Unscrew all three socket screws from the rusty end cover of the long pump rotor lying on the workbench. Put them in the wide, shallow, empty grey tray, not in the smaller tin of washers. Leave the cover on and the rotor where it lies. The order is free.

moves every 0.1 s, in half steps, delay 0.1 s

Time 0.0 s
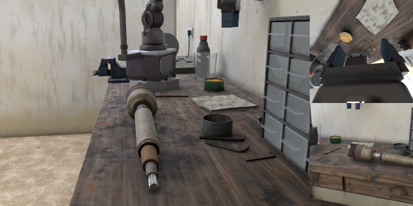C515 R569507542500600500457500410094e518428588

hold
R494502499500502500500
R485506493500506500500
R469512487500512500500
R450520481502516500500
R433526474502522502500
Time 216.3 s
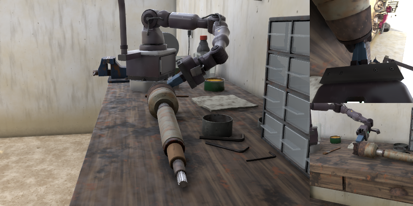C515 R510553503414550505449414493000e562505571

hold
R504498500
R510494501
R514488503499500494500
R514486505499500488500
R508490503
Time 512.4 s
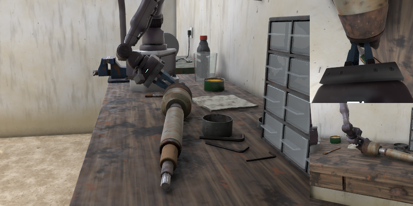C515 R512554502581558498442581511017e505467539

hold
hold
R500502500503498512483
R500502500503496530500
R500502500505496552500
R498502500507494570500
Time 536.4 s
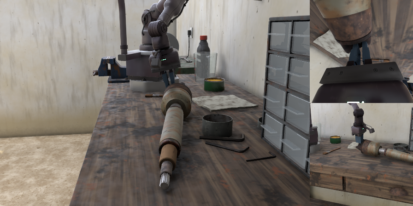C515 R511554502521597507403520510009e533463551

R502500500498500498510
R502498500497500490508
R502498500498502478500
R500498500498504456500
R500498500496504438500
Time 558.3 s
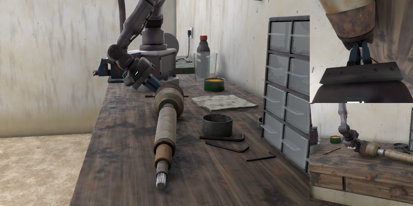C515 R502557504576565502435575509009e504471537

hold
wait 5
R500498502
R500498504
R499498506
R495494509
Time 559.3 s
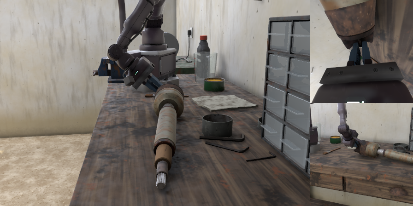C515 R502557505576565502435575509009e505470537

R485486511
R477476512500500502500
R479466510501500512500
R487460507502498524500
R502458504504498538500
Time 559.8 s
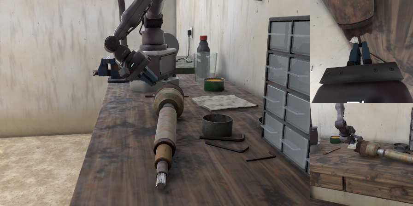C515 R498549508569572503428569509009e507462541

R520458500504500546500
R539468492508510541500e583464549
R553478485511524531500e576482541
R564490474513538515500
R569500463514552501500
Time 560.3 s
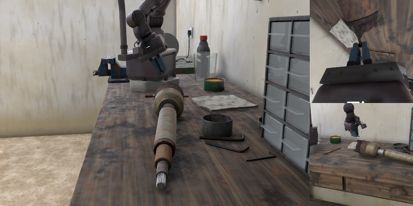C515 R509542505543590502413541528009e526454553

R572508457513560493500
R574510455513564489500
R574510455513566487500
R572510455513566487500e531516509
R574512455513566487500e535520509
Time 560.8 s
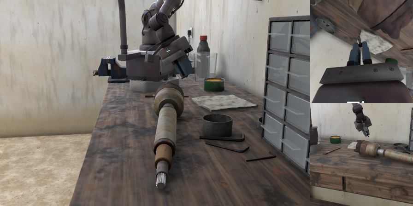C515 R527544494548587487445541573009e531457554

R574516453513566487500e533522509
R576518451511566487500e533526507
R578524449511568487500
R584530448513568487500
R583532446513566487500
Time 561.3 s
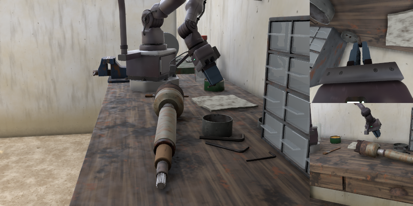C515 R551550479543584466511532594009e543467556

R582534448511564487500
R578534451511560489500
R570530453511556489500e530578499
R562526458509550491500
R550520471505538493500
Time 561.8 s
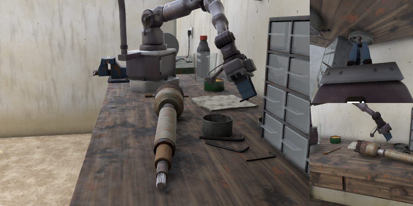C515 R572559466530585456562518576009e550486556

R532514481504526496500
R515508489502514498500
hold
hold
hold
hold
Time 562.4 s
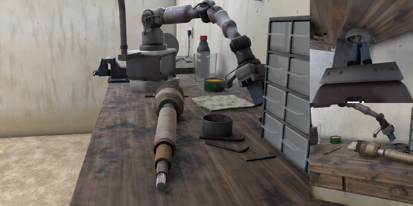C515 R576561464526585454571516568009e551492555

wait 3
R498498500
hold
R500500500
hold
R500500498
R507500493498500498500
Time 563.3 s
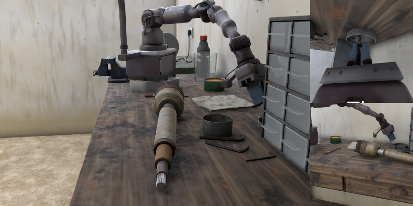C515 R576561464526585454571516568009e550492555

R517502484493500495500
R530506475487500491500
R539510464481500490500
R535516465479500490500
R525524472481500490500
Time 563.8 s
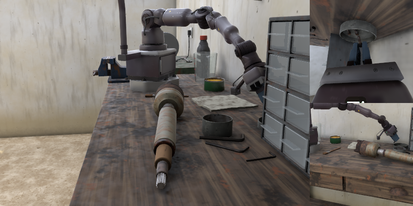C515 R583562457531577445572518566009e548498552

R516528480485500491500
R509528487489500493500
R505520491
R501512494
hold
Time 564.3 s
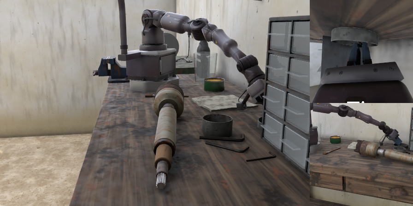C515 R587569453535569437574521564009e543509549

R500502500
hold
hold
R500500500500500500510
R500500500500500500507
hold
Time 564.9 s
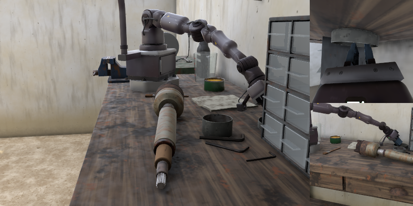C515 R587569453535570438574520565018e542510549

hold
hold
R498492502
R497484506
R493470515506500503500
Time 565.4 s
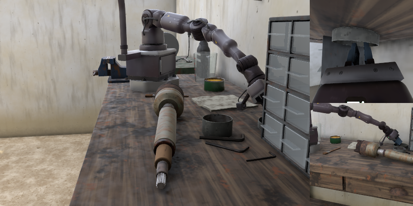C515 R586568453535569437574520564016e543509549

R488458523515500509500
R486458525519500510500
R488468521517500510500
R493480513511500507500
hold
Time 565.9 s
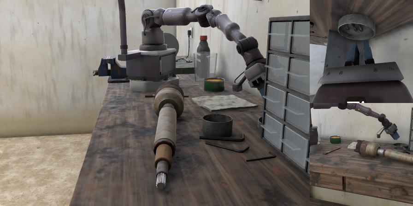C515 R584558459530580447572517567016e549496553

R498500500
hold
R500500500500500500540
R494496505502496504540
R485490511505490510540
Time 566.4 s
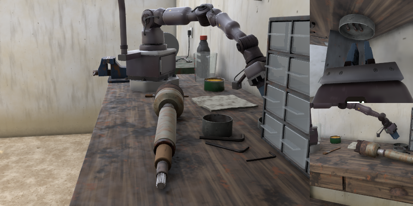C515 R583558459530580448572517568029e548496553

R470478523510480517540e507470509
R455468532514468525536
R440464542515458531500
R430464549515450533500
R428470551513442529500
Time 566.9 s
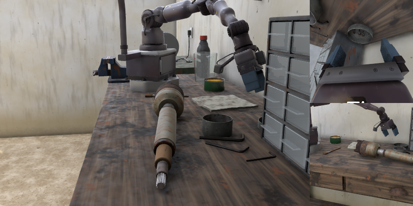C515 R569550469522592467540522589094e549482556

R426480551508436523500
R426488551506434518500e487448509
R428490551505432514500e482454506
R428492551503430512500
R426492551503430512500
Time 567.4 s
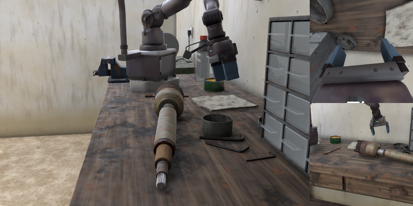C515 R551546481522596483483521596094e546470558

R426492551503432514500
R426494551503432512500
R424494551505430512500
R424492551505430512500e480472504
R426492549503432512500
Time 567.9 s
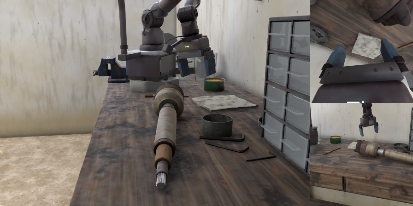C515 R531544495517599499425513565094e539458559

R426492549503432512500
R430492545503438512500
R439494538503446510500
R456496526503460508500
R471496517501474506500
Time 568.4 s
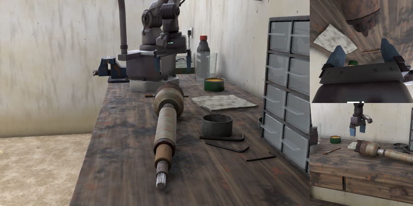C515 R513542507505600508401504514094e533451561

R485498509500488502500
hold
hold
hold
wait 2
R506504497501498510500
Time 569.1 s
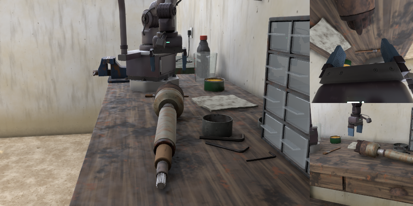C515 R510541509503600508400503506094e532449561

R512506495502498520500
R521510490501498534500
R529514487502496546500e580562519
R533516487503494554500
R533518487503494558500
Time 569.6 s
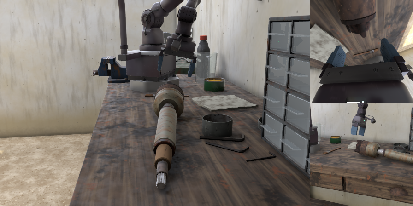C515 R516544506468594510406467502094e548463565

R533518485503496558500
R531520485503496556500
R521526488503496554500
R507534491503496552500
R489536493502496540500
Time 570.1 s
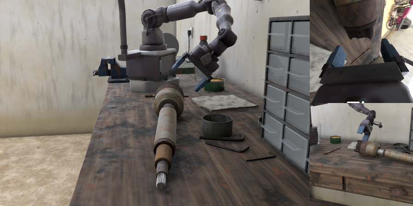C515 R523550503427567510432427498094e559485567

R478534496502498524500
R470530499501498510500
R466526501
R466522503500500500500
R472518503
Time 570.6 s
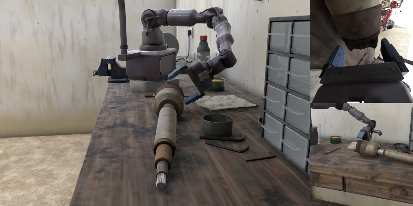C515 R516558502417554509445416496094e559498566

R482512502e500512500
R488508501
hold
hold
hold
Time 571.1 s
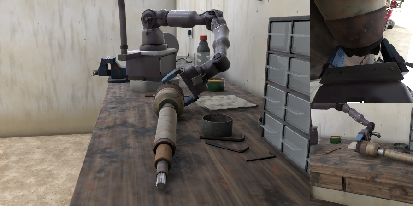C515 R512561503417554509445417496094e559501565

hold
R500500500500500500497
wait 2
R500500500500500500497
hold
R500500500500500500497
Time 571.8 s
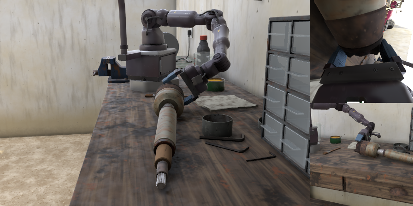C515 R512561503417554509445416496088e559501565

hold
R502502502500500500497
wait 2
R500502502500500498496
R500502502500500498509
hold
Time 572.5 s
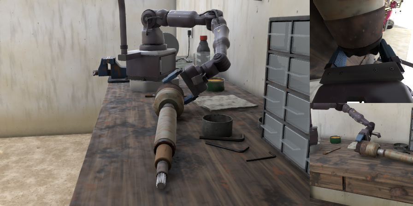C515 R512561503416554509445416496085e559500565

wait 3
R500502500502500498500
R498502500501500494500
R496502500501500490500
R494502501501500486500
R490502501500500480500
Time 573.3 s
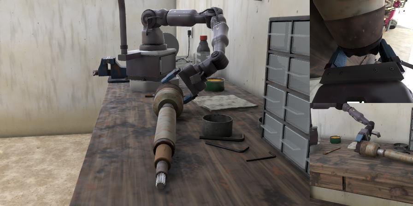C515 R511561503420560509440420497085e558497565

R488502501500500474500
R486502501499498470500
R484502501499498468500
R482500502501498464500
R480500500500500460500
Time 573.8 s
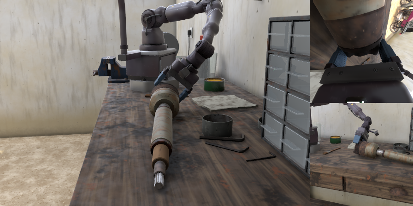C515 R506560503441580508419441498085e554482561

R478500500500498458500
R478502500500498456500
R476502500502498454500
R476502500502498452500
R474502498502498452500e406460465
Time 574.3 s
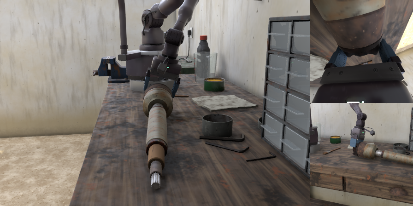C515 R500560503476597508403477498085e539467553

R476504498502498452500
R476504498502498452500
R476504496502498454500
R476504496502498454500e417512474
R478504496502498456500e437528474
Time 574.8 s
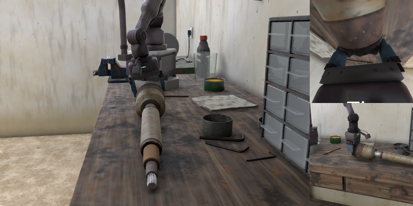C515 R492560503528596510404528498085e507460543

R480504496502498460500e453538474
R480504496502498462500e462546475
R482504496501498464500e464548477
R484504496501498468500e468548481
R486504495501498472500e478548482
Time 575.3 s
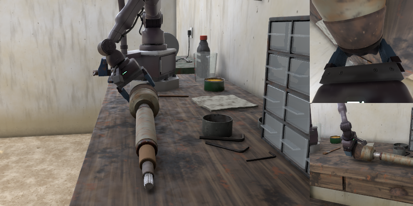C515 R486560503561578512421561499085e495471537

R487504495502498476500e491552485
R491504495500500482500e499548486
R493504495501500486500e501540490
R495504494501500490500e501532492
R497504494499500494500e502522496
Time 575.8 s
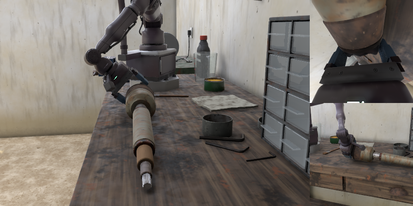C515 R483560503574566514433574499085e493480534

hold
hold
hold
R502504496500500502510
hold
hold
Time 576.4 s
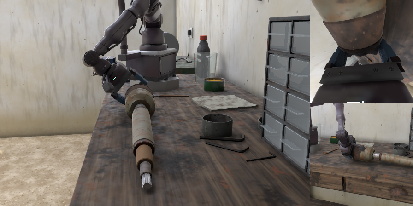C515 R483561502575565514434575500094e493483533

hold
R500500500
hold
R498498500
R494494499e502504500
R488488497e504508498
R480482498e504508498
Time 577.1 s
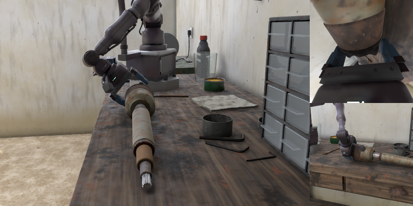C515 R483560502574565514434575500094e493484533

R472472499498500504500e508504499
R468462501499500510500e510490501
R470452505498498520500e523468506
R479444510497496532500e543446514
R492438517496496545500e567428524
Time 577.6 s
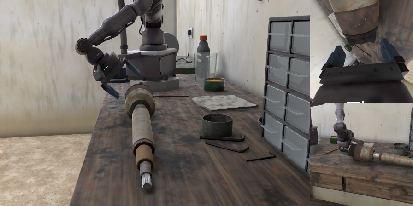C515 R475550502566574513426567498094e500478534

R504432526495496553500e592422538
R511430529495496553500e603434547
R515434531496496547500
R515448527497496536500
R510464517498496526500
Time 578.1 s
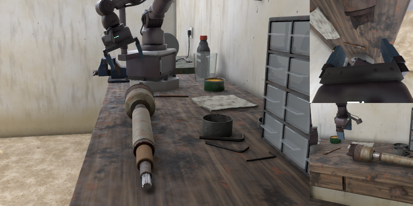C515 R477532509526596510404527492094e524461547

R505480510499498514500
hold
hold
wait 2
R502500500
hold
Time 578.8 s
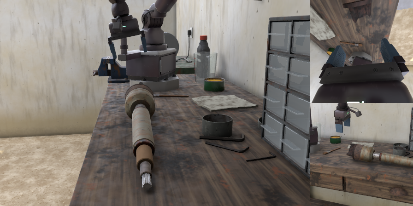C515 R477528511517598510402518491094e527460550

R502502500
hold
hold
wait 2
R500500500500500502500
hold
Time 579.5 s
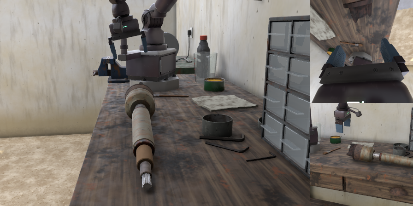C515 R478528511517598510402518491094e527460550

hold
hold
hold
hold
hold
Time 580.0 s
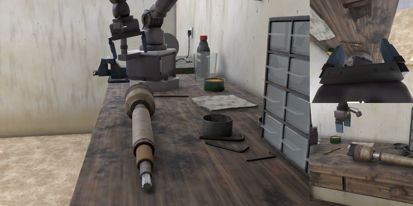C515 R478528511516598510402517491094e528460550

hold
hold
hold
hold
hold
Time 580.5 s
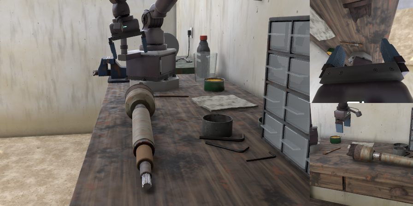C515 R478528511516598510402517491094e528460550

done
